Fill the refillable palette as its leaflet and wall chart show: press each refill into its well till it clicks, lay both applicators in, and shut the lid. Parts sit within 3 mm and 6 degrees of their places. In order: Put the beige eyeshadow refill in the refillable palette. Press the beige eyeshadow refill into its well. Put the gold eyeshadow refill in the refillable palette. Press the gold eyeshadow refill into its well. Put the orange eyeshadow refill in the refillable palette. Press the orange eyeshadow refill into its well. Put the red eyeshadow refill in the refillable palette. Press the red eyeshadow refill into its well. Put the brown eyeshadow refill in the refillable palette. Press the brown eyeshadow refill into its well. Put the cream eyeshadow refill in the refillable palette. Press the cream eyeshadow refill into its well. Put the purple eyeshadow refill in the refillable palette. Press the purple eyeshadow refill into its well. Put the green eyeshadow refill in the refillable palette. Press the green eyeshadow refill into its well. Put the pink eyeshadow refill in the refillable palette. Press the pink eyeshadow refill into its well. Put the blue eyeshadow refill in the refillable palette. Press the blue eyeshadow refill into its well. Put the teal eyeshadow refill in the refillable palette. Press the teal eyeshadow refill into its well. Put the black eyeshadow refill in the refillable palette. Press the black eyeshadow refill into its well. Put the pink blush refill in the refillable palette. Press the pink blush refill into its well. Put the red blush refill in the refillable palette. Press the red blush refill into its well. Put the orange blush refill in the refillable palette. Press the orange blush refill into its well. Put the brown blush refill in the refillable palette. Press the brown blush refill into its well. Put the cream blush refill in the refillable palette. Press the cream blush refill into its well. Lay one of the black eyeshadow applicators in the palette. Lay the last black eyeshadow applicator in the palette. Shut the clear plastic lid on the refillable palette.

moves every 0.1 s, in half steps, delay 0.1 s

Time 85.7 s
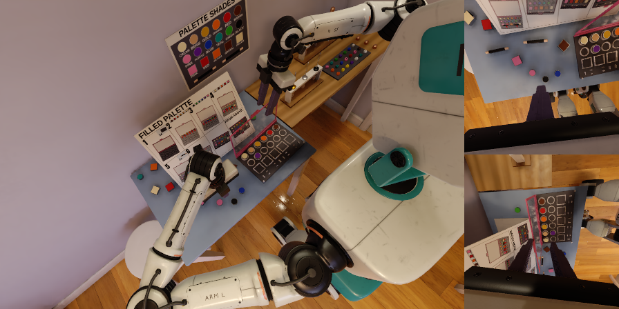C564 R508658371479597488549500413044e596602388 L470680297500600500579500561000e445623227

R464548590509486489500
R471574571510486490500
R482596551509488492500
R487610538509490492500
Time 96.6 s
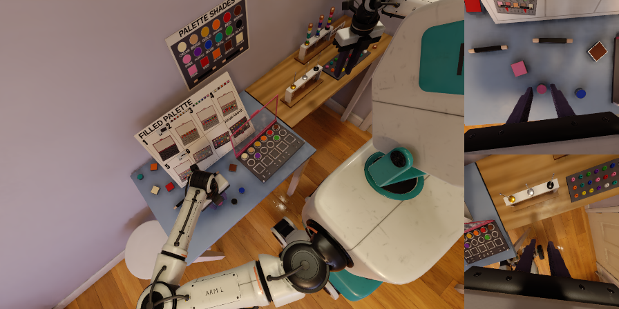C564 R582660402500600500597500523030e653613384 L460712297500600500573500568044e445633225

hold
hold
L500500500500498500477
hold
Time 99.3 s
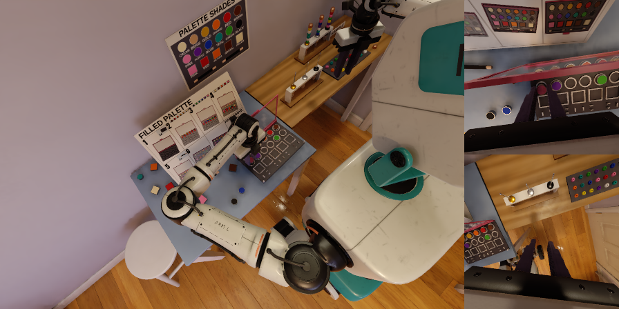C564 R582660402500600500597500523030e652613384 L493707340499600500573500569025e451633278

L500510500
L502516499499502498500
L500516500
L500510500500500500500
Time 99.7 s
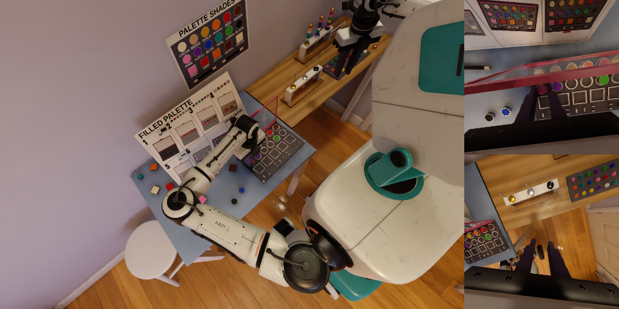C564 R582660402500600500597500523030e652613384 L493709339500600500573500568025e451634278

L500506500
L500502500500500500514
L500500500500500500505
L500500500
hold
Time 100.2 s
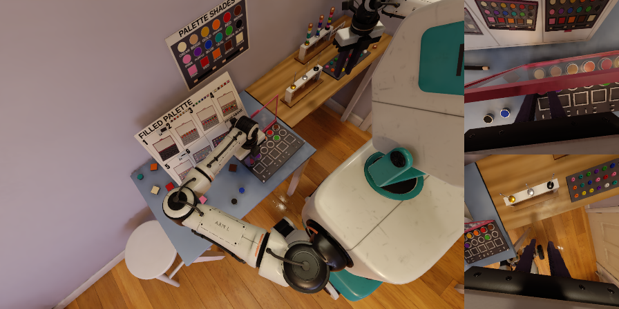C564 R582660402500600500597500523030e652613384 L493710339500600500573500568025e451635278

hold
hold
hold
L500494500e500492500
L499490498e498490497
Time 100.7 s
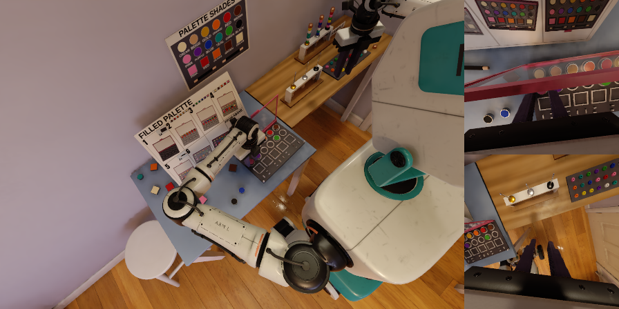C564 R582660402500600500597500523030e652613384 L493710339500600500573500568030e451635278

L490492490e493492486
L479498480e488496475
L482504484
L489508488
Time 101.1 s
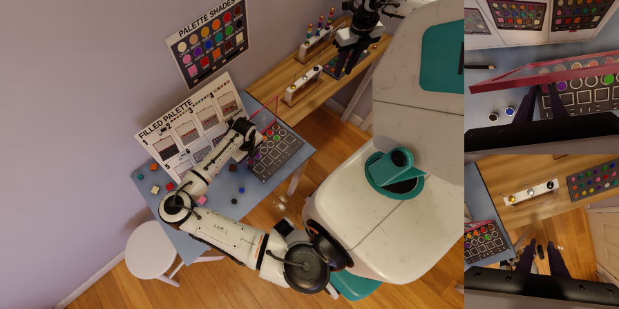C564 R582660402500600500597500523030e653613384 L490709337500600500573500568030e449633275

L494510495
L499512498
L500510500
hold
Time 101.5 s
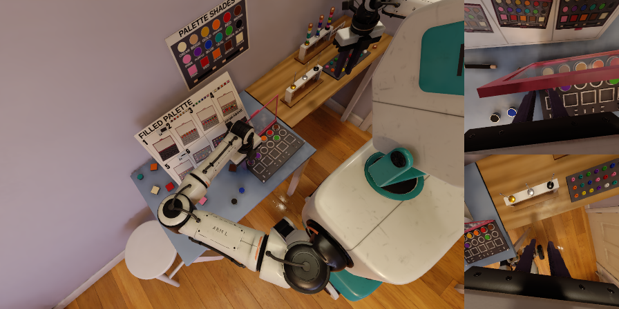C564 R582660402500600500597500523030e652613384 L489710336500600500573500568030e449634273

hold
L500492500
L499478496498504501514
L494466477500520500500
L487462453500538500500
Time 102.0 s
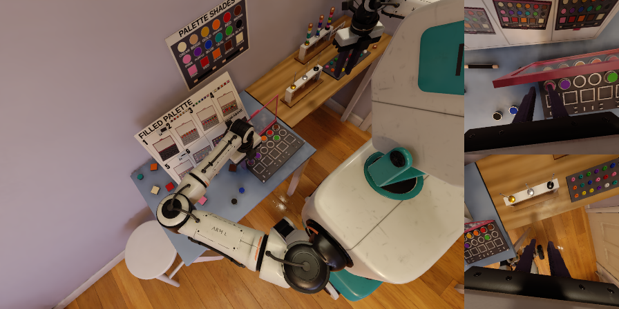C564 R582660402500600500597500523030e652613384 L489707335500600500575500566030e448633273

L481470433500554500500
L479482423500566500500
L479492423500566500500e482492420
L480500429498560501500e488494426
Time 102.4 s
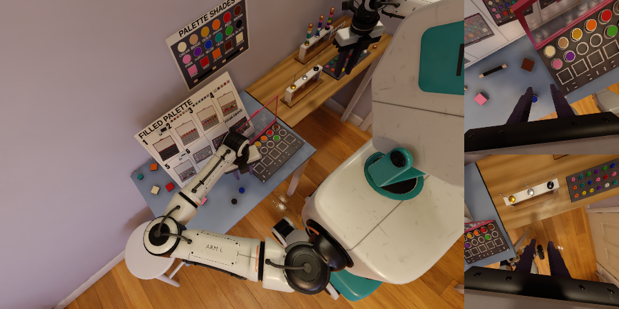C564 R582660402500600500597500523030e652613384 L485701320500600501596500528044e444630259

L484512445498546501500e495500443
L490518463497532499500
L495512482497516499500
L498504494
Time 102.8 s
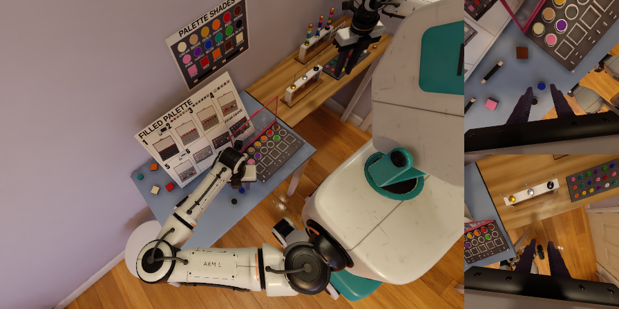C564 R582660402500600500597500523030e653613384 L482704309500600500600500497044e443630246

hold
hold
L500518500
L500536500
L501538502
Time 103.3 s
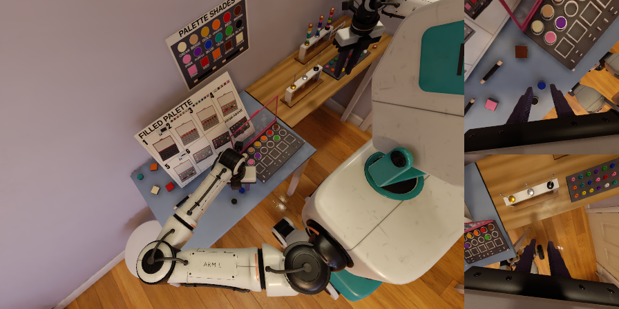C564 R582660402500600500597500523030e653613384 L482705309500600500600500497044e443630245

L500530500
L500520500
L498512501
hold
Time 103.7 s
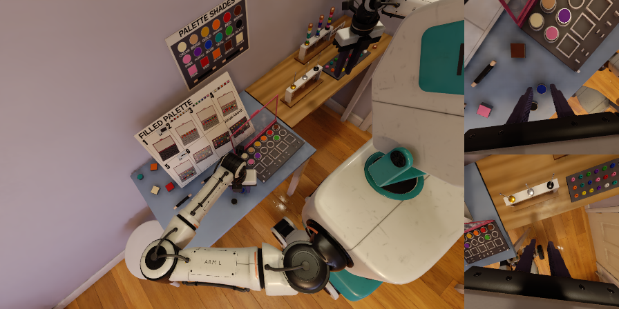C564 R582660402500600500597500523030e653613384 L482712309500600500600500497044e443634246

L500502500
L502500499500500500477
hold
L500500500
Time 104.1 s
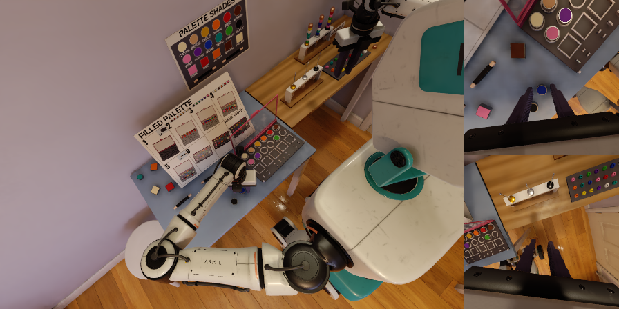C564 R582660402500600500597500523030e652613384 L482713309500600500600500497044e443634246

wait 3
L500500500500500500495
hold
hold
L500486500
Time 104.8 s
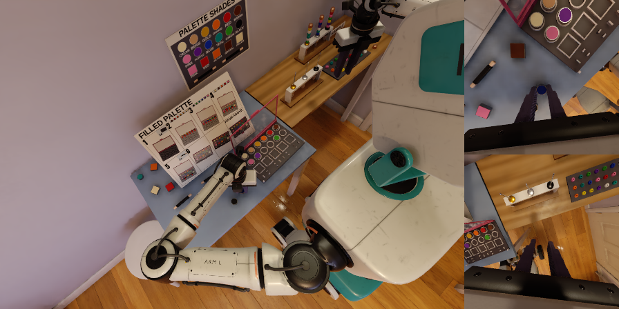C564 R582660402500600500597500523030e652613384 L482713309500600500600500497025e443634246

L503470505500498500500
L516462528500490500500
L533464555500482500500e505480572
L548474581500474500500
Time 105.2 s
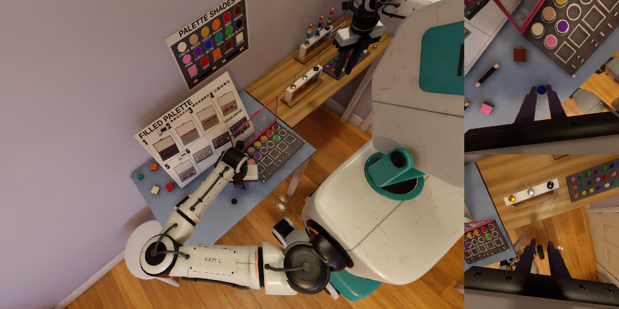C564 R582660402500600500597500523030e652613384 L485707313500600500600500502025e443632249

L556484597502468499500
L561490604503464501500
L561496604503464501500
L559502600503466501500
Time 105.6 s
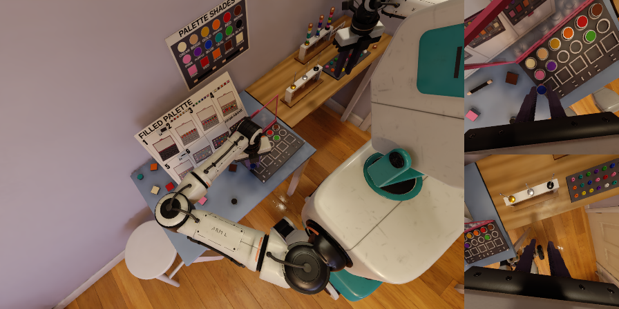C564 R582660402500600500597500523030e652613384 L497703334499600500596501527025e448630273

L552508590502470499500
L539516568502478499500
L523520545502484499500e530508537
L509516520
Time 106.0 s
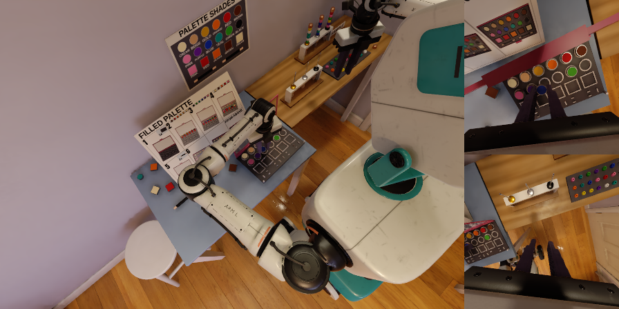C564 R582660402500600500597500523030e652613384 L507705351500600499589501545025e460633292

L502506506
hold
hold
L500508500
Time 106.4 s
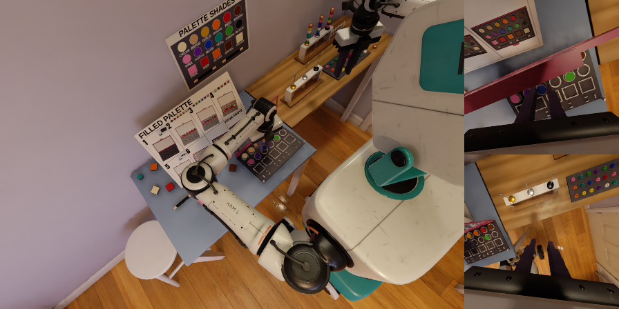C564 R582660402500600500597500523030e653613384 L508707353500600500588500547025e461633294

L499514498
L499514498
L500510500
hold
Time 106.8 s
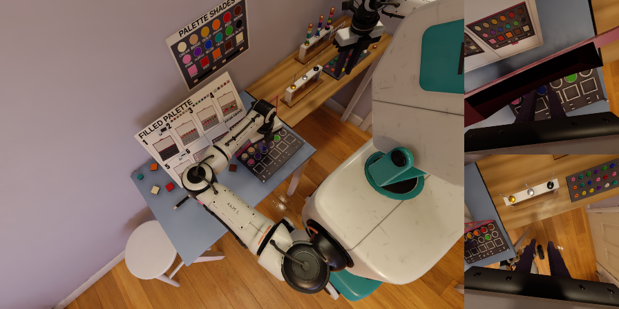C564 R582660402500600500597500523030e653613384 L508709353500600500588500547025e461634294

L501502502500500500514
L498500501500500500505
hold
L500500500
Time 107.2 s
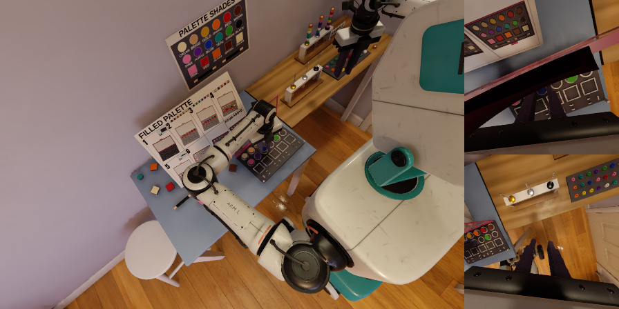C564 R582660402500600500597500523030e653613384 L507710353500600500588500547025e461635294

hold
hold
hold
L500496500
L503490501
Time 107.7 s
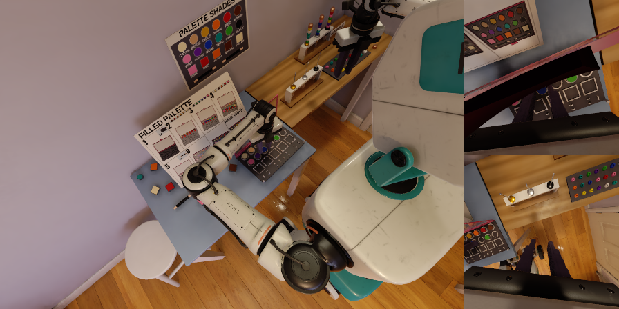C564 R582660402500600500597500523030e653613384 L508710353500600500588500547030e461635294

L512490507
L523496513
L522504511
L514508507
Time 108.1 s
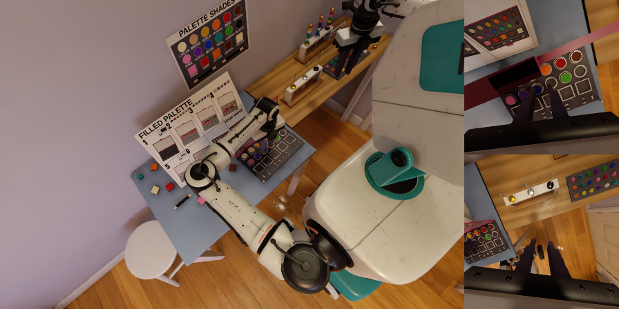C564 R582660402500600500597500523030e653613384 L511708355500600500588500547030e463634296

L505512504
L501512502
L500508500
hold
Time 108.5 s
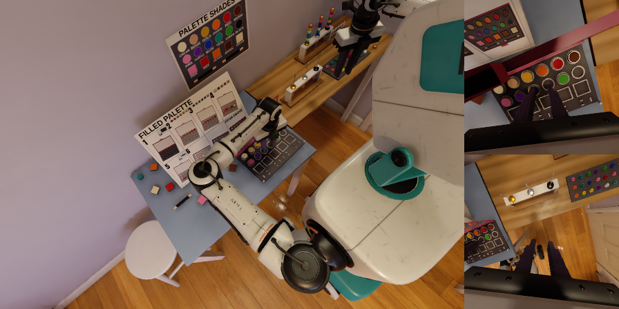C564 R582660402500600500597500523030e653613384 L512710356500600500588500547030e465635298

hold
L502490499
L495476496503500501514
L470468484509498503500
L441472470516498509500e449470443
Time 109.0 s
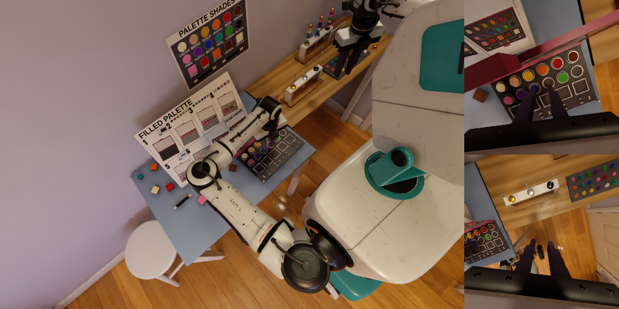C564 R582660402500600500597500523030e653613384 L511707355499600502588500547030e464634297

L415484456523496513500
L399496451527496515500
L392504445528496517500
L391508443528494517500
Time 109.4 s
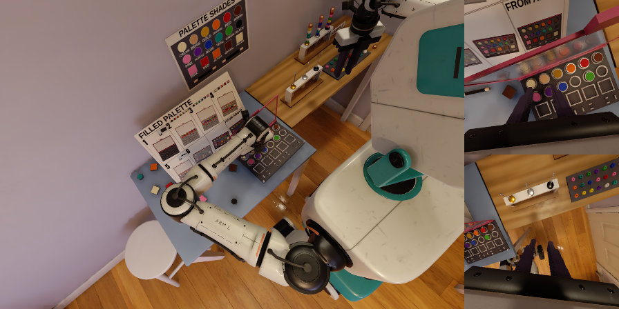C564 R582660402500600500597500523030e652614384 L491704345489597520587500550044e451630279

L391508446528494517500e464508362
L390506449530494519500e480506364
L389508450528494520500
L386510454528494520500
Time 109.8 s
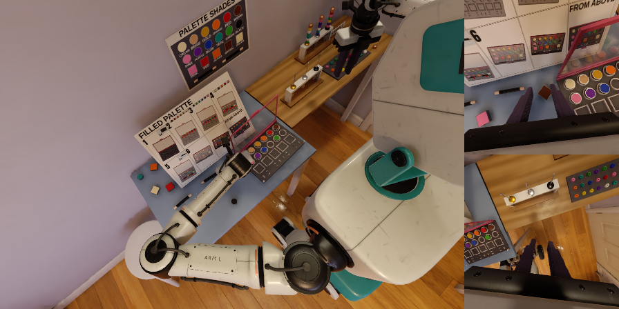C564 R582660402500600500597500523030e653612384 L468706333475588541585499553044e443632249

L383508456529492521500
L383506456529492521500
L385502452528496520500
L385500452527498518500
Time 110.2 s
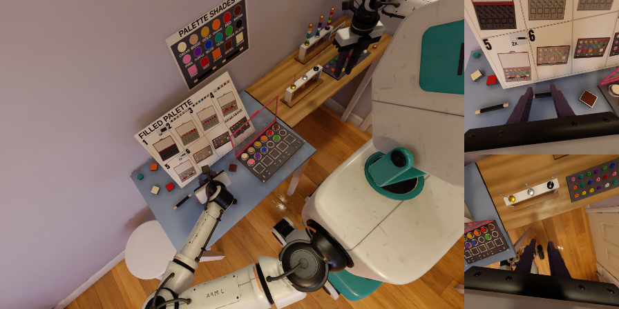C564 R582660402500600500597500523030e653613384 L439707322459570558582500557044e449634214

L387494451520500515500
L390488452514500510500
L389484462509500506500
L388486475501498502500
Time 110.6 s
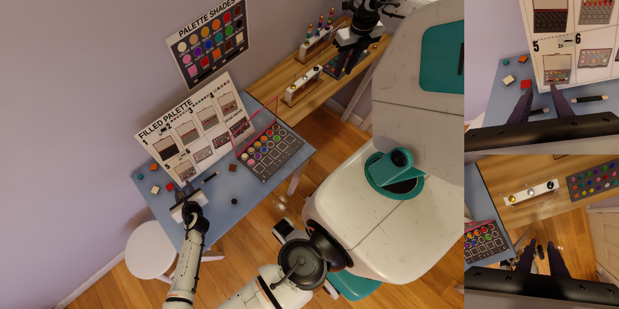C564 R582660402500600500597500523030e653613384 L418706313454560565582500558044e455632203

L389490501495494496500
L392494526489490491500
Re500502500 L397494541482488488500e457500583
L404492544477488484500
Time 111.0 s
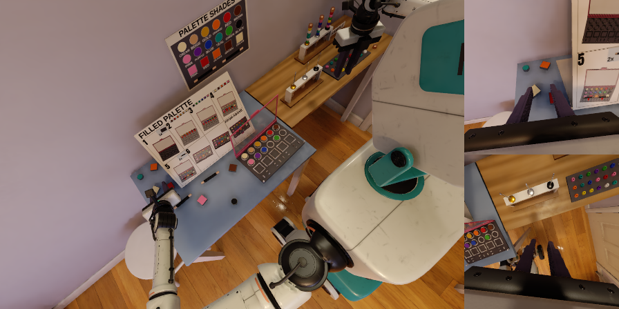C564 R582660402500600500597500523030e653613384 L393704314454565560579499562044e452632207

L408490543476490482500
L414496541478492481500
L428502540483492485500
L449510532486494490500
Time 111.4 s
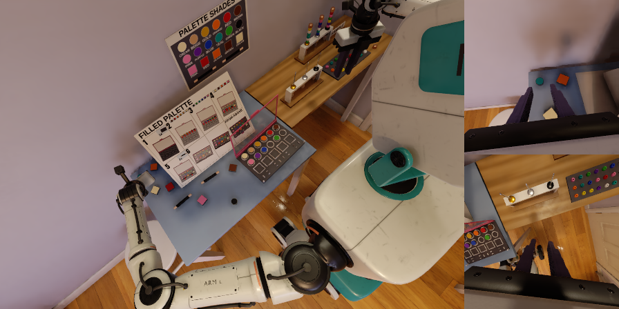C564 R582660402500600500597500523030e652613384 L372702324461580544574499567044e443631236

L472512519492496496500
L488508508
hold
hold
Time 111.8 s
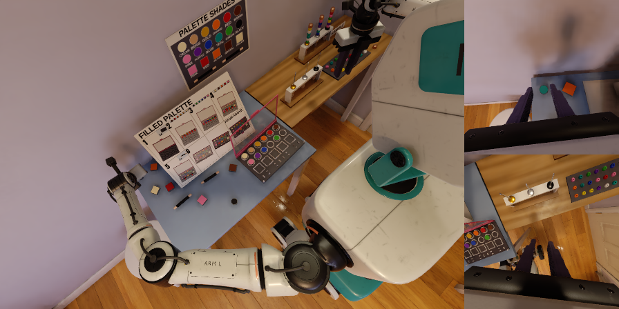C564 R582660402500600500597500523030e652613384 L368704327462583541573500568044e443633245

hold
L501516504
L498530511
L496534515
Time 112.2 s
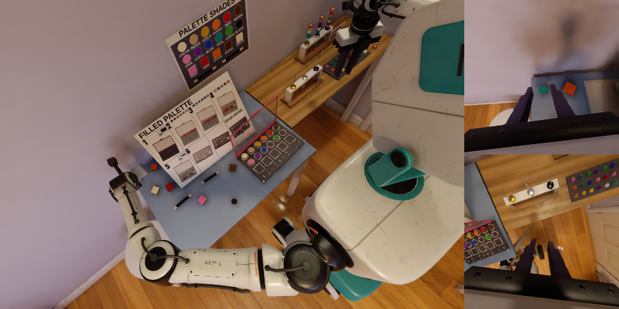C564 R582660402500600500597500523030e652613384 L368706328461583541573500568044e443633245

L492526513
L493516507
L496510505
L497504502
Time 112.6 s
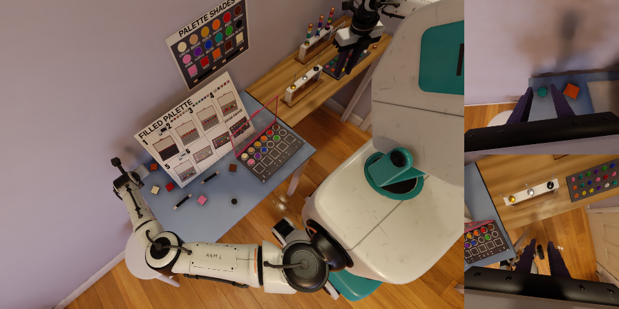C564 R582660402500600500597500523030e652613384 L366711330462583541573500568044e443637250

hold
hold
L500500500500500500477
hold
hold
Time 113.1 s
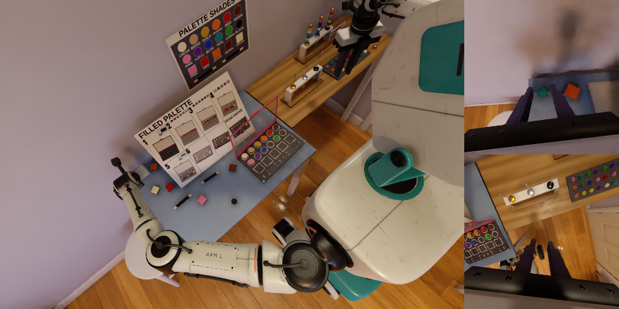C564 R582660402500600500597500523030e652613384 L366712330461583541573500568042e443637251

hold
hold
hold
L507490495500500500495
L515476487e494472473
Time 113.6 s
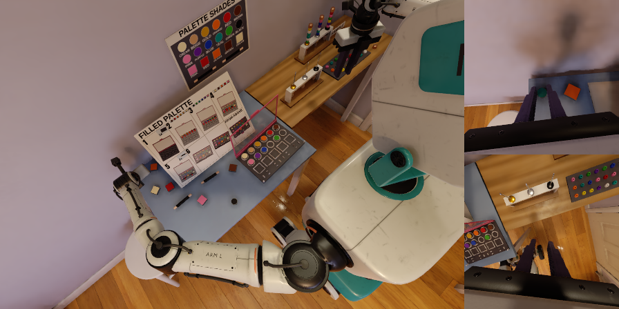C564 R582660402500600500597500523030e652613384 L366711330461583541573500568025e443637251

L536462475499502498500e497466442
L564458466e498466419
L586460459499502498500
L603464456499504498500
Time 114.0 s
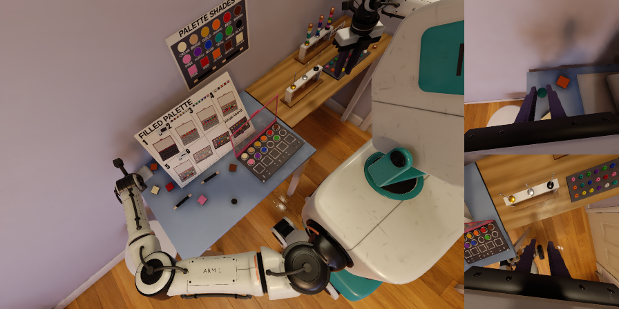C564 R582660402500600500597500523030e652613384 L376703324462583541573500568025e443631239

L612466455498504497500
L616470460498504497500
L617478476498504497500
L619486494
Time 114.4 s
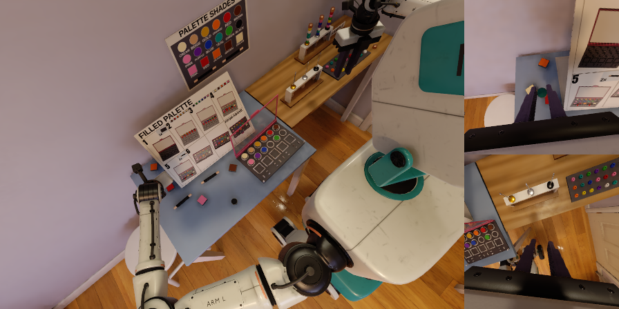C564 R582660402500600500597500523030e652613384 L401696316463583541575501566025e447628219

L620494513
L620502527e494494519
L620506537e485490542
L617506541e481492557
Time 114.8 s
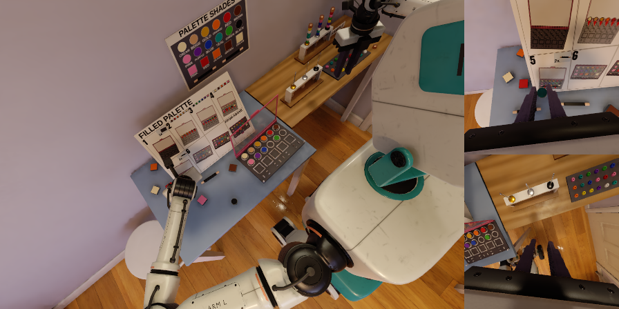C564 R582660402500600500597500523030e652613384 L427695319464584541575500566025e448628216

L617508541500500500500e479496572
L617508541e480498584
L617508541503500501500e485500599
L616508542e492500612
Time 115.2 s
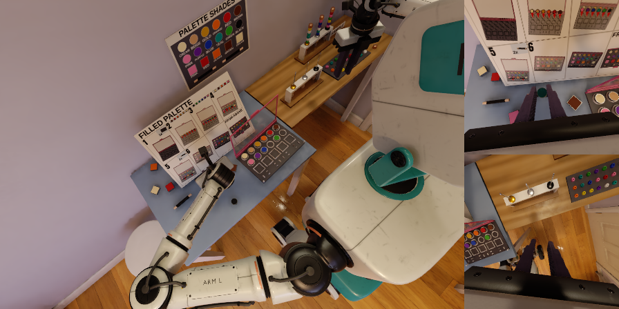C564 R582660402500600500597500523030e652613384 L453697328463583541575501566025e444626232

L614508543e503502629
L614506546e517510636
L611508553e532514640
L607508560e547514640
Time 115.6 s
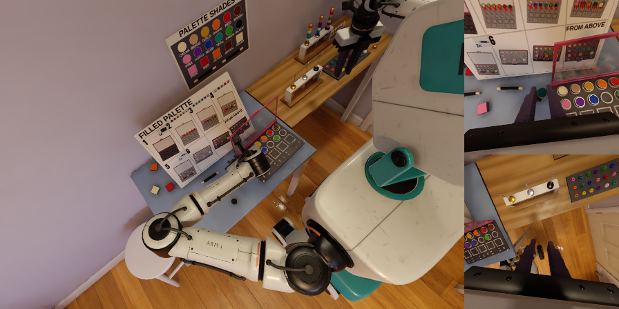C564 R582661402500600500597500523030e652613384 L481699340463583542575500566025e446628268

L604506564502498499500e565512635
R500502500 L603510566502498499500e572516620
L598514566500498500500
L590518562
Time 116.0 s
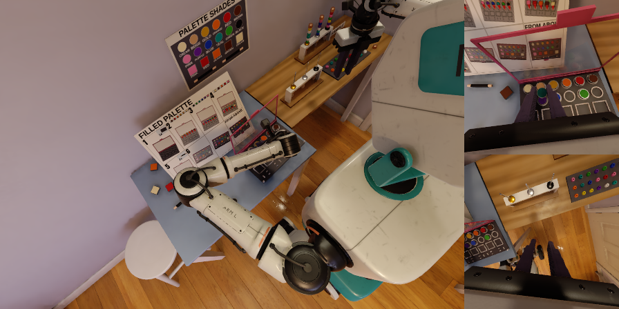C564 R582660402500600500597500523030e652613384 L500700352462583541574501567025e457630289

L568522546502500499500
L542524527
L519516514
hold
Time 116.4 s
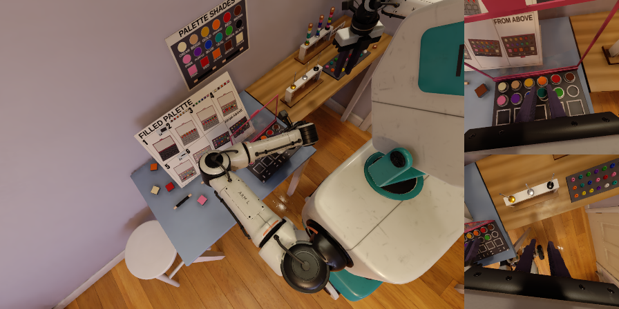C564 R582660402500600500597500523030e652613384 L513705361462583541573500568025e471636304

L500500500
hold
L500500500500498500500
L501506497
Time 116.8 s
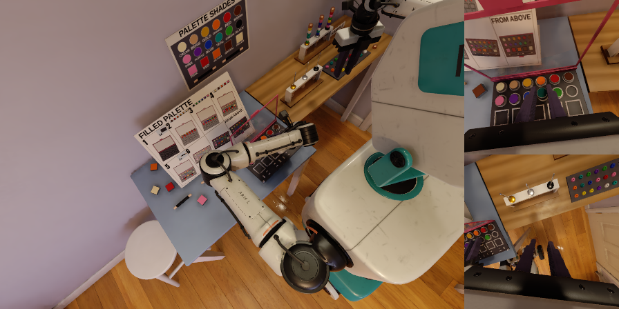C564 R582660402500600500597500523030e652613384 L513705361462583541573500568025e471636304

L502512496500498500500e505498504
L502514499e505498504
L500510500e504502502
L500506500e499508498
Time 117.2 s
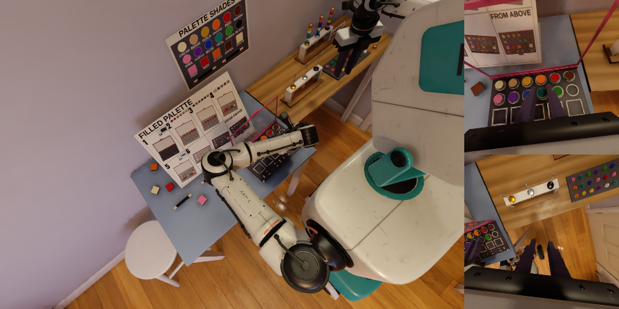C564 R582660402500600500597500523030e652613384 L514708361461583540572500569025e472636305

L500502500500500500515e500502500
L500500500500500500505
L500500500
hold
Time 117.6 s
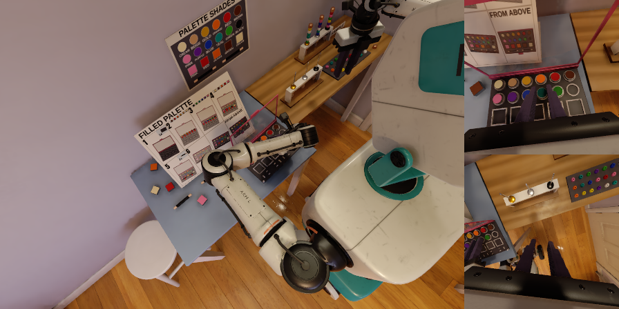C564 R582660402500600500597500523030e652613384 L514708361461583541572500569025e472637305

hold
hold
hold
L500496500
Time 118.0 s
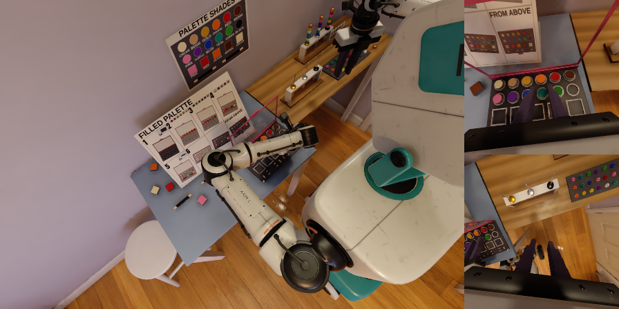C564 R582660402500600500597500523030e652613384 L514708361461583541572500569030e472637305

L497490499
L487490492
L479496483
L482504484
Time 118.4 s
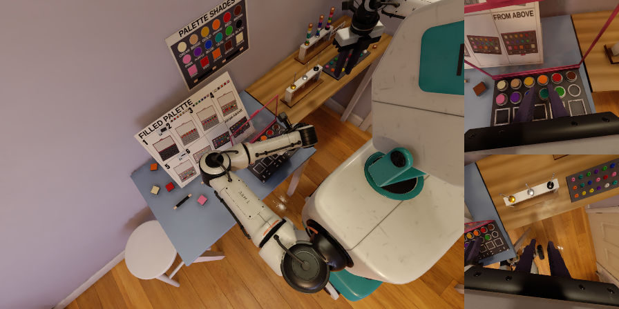C564 R582660402500600500597500523030e652613384 L512707360461583541572500569030e471636304

L487508492
L495512496
L499512498
L500508500
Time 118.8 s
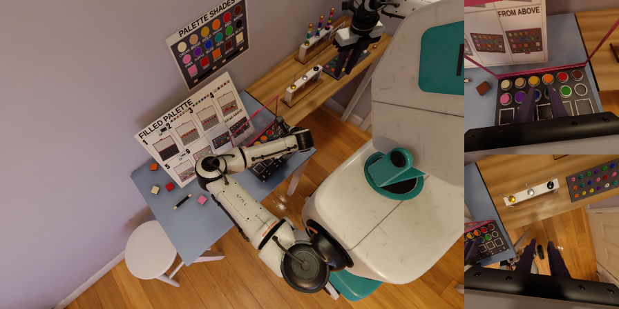C564 R582660402500600500597500523030e652613384 L510708358461583541573500569030e468637301

hold
hold
L500492500
L497476495499500498514
L486466476495500496500
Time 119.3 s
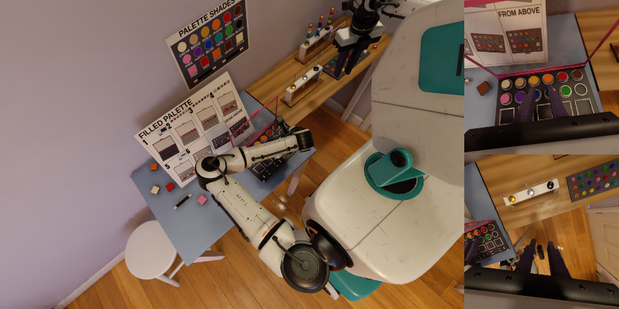C564 R582660402500600500597500523030e652613384 L510706358462583540572500569030e468636301

L472468451489500491500
L456476428485500486500e438478431
L446486413482500484500e428478409
L444492407480500482500e435484397
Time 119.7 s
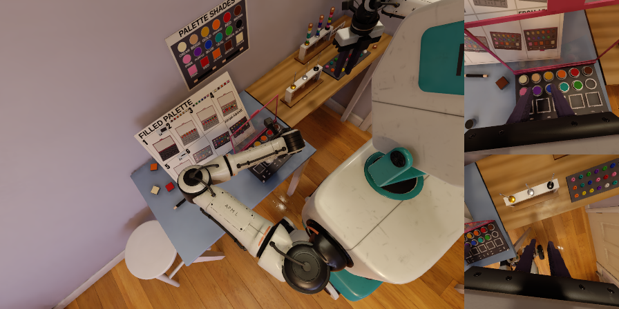C564 R582660402500600500597500523030e652613384 L502701345469589534573500569044e459633292

L443496406479500480500e441488385
L443498406478500481500
L445498405478500481500
L445500405479500483500
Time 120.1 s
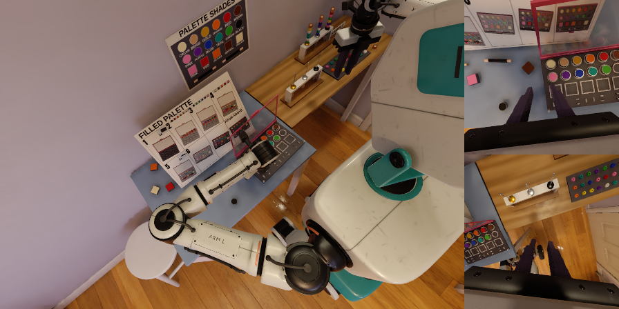C564 R582660402500600500597500523030e652613384 L490700325482596520573500568044e446630267

L443502406479500483500
L446508411480498482500
L451512422482498484500
L465518442486500490500e506498438
